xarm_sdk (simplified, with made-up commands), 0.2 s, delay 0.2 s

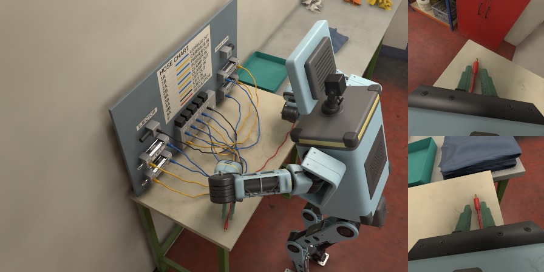R 313 -352 40, 5 -76 -65, -100 -6 0, 22. L 325 395 40, -25 72 -64, 95 32 0, 22. Base. Camera -133 1167 1489, 40 -56 -72, -85 -53 -6
right.set_servo_cartesian([313.3, -352.4, 40.2, -179.8, -49.8, -86.8])
right.set_gripper_position(171)
left.set_servo_cartesian([325.4, 394.6, 39.8, -179.8, -49.8, 108.4])
left.set_gripper_position(171)
base.move(0.0, 0.0, 0.0)

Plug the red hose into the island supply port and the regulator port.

right.set_servo_cartesian([314.4, -370.5, 17.4, -179.7, -49.8, -87.1])
left.set_servo_cartesian([319.8, 413.3, 17.2, -179.9, -49.8, 108.5])
base.move(0.2, 0.0, 0.0)
